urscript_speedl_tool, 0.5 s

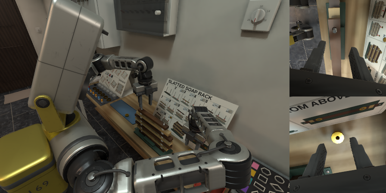R 227 590 480, -1 100 0, 66 1 -75, 44. L -2 415 603, 1 100 -1, 90 0 45, 44. Base. Camera 1425, -1 52 85, 100 1 0

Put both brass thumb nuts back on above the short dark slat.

speedl(in_tool([0.000, 0.000, 0.000, 0.00, 0.00, 0.00]), a=5) # right
rq_move(153) # right
speedl(in_tool([0.268, -0.055, 0.075, 0.00, 0.00, 1.36]), a=5) # left
rq_move(153) # left
set_base([0.000, 0.000, 0.000])
